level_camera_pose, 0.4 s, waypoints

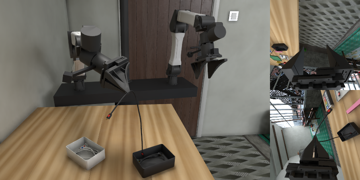R -27 175 474, 80 37 -46, -24 92 31, 1. L 324 247 860, 8 93 -36, 92 7 40, 75. Camera 1249, 0 34 94, 100 0 0
R493544368580537454476592531001 L581562465508593464592507540075

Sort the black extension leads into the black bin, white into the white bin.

R489552374575550457481579558000 L581562465508593464592508539075
